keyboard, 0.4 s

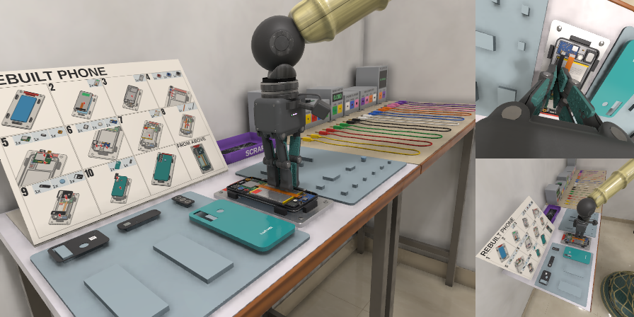R 67 216 571, 0 100 0, -70 0 -72, 7. Camera 1140, -2 29 96, 100 7 0

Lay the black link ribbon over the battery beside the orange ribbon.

> f2
